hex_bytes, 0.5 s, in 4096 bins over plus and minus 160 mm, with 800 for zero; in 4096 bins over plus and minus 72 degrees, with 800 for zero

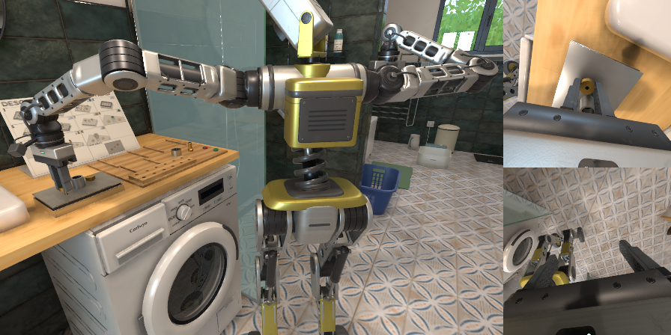R 484 127 1017, 0 100 0, 100 0 6, 110. L -535 311 670, 0 100 0, -90 0 43, 24. Base. Camera 1257, -1 37 93, 100 2 0

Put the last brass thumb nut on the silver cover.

800800800800800800000804800858800800800FF9800800800
